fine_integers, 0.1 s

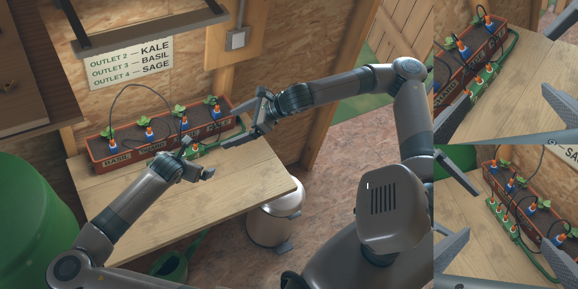R 634 -91 236, 51 44 -74, 66 -75 1, 128. L 627 57 163, 36 -57 -74, -85 -53 -1, 128. Base. Camera -40 521 1314, 47 -39 -79, -57 -82 7
63393,-9067,23556,-25366,-9686,-9893,12797,62747,5725,16332,23139,-12897,8965,12800,0,0,0

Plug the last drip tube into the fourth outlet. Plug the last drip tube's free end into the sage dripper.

61869,-8961,23463,-25360,-9738,-9748,12797,61734,6076,16435,23135,-12902,8907,12800,9,2,1
